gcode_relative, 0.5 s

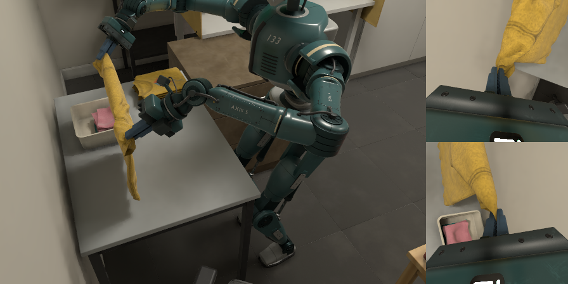R 612 -184 348, 72 45 -53, 60 1 80, 3. L 612 233 354, 77 -24 -58, -60 0 -80, 3. Base. Camera 694 967 988, -28 -68 -68, -92 38 0

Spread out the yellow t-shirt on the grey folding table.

T1 G91 G1 X-8.6 Y0.0 Z-48.1 A-1.4 B4.9 C-1.5 S5.2
T2 G91 G1 X-9.0 Y-0.1 Z-48.4 A0.8 B4.8 C0.9 S0.0
